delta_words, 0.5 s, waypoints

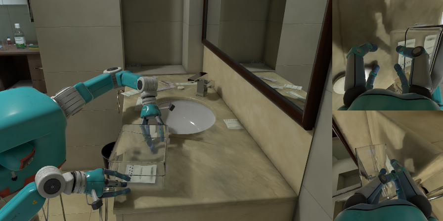R -125 543 681, 83 37 42, -55 59 58, 0, tips 0 19 113, 18 0 131, 0 20 129, -14 0 130. L -50 549 983, 13 82 -55, 60 -51 -62, 57, tips 0 33 122, 37 0 123, 0 -38 123, -32 0 122. Camera 583, 0 40 91, 100 0 0

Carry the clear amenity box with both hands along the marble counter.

R right 2 up 29 away 12 tipaway 1 ccw 1t500502498i500500500m500499501r493500502 L left 3 up 26 near 8 tipaway 0 open 9t500509502i501500500m500500500r487500502
